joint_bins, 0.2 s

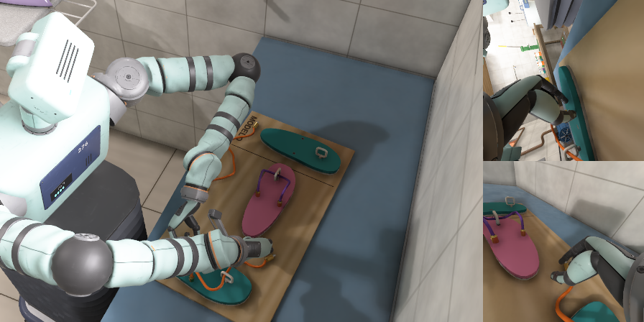R joints 125 29 -122 90 59 -6 112, 543 116 852, -23 45 -86, 88 47 0, 10, tips 13 23 105, 13 55 106, 5 37 62. L joints 73 69 -77 137 53 -25 -31, 409 36 836, 65 -41 -64, 53 84 0, 9, tips 13 -23 104, 13 -54 105, 5 -36 63. Torso joints 152. Base. Camera 768 -415 1874, -29 56 -78, 87 49 3

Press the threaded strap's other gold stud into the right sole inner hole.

128 128 128 128 128 128 128 33 128 128 128 128 128 128 128 128 128 128 128 128 128 128 128 128 28 128 128 128 128 128 128 128 128 128 128 128 128 128
